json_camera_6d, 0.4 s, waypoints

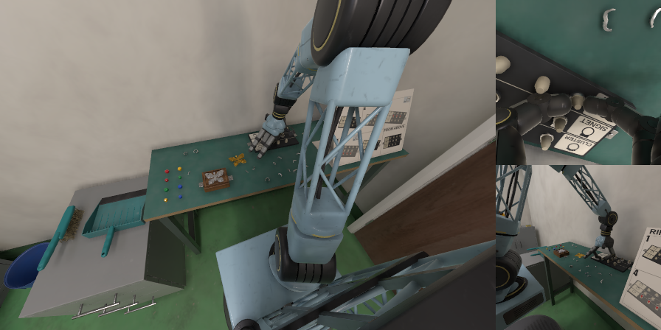R 117 -112 882, -12 62 78, -71 50 -50, 13, tips 0 -20 158, 30 118 163, 0 16 160, -30 116 164. Camera 624, 0 -64 -77
{"arm": {"position": [0.117, -0.112, 0.882], "rotation": [0.697, 0.608, -0.381, -0.708, 0.496, -0.503], "gripper": 0.013, "thumb": [0.000, -0.020, 0.158], "index": [0.030, 0.118, 0.163], "middle": [0.000, 0.016, 0.160], "ring": [-0.030, 0.116, 0.164]}}

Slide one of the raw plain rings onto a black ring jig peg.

{"arm": {"position": [0.117, -0.112, 0.882], "rotation": [0.695, 0.608, -0.384, -0.708, 0.489, -0.509], "gripper": 0.016, "thumb": [0.000, -0.022, 0.158], "index": [0.030, 0.114, 0.166], "middle": [0.000, 0.017, 0.160], "ring": [-0.030, 0.115, 0.165]}}
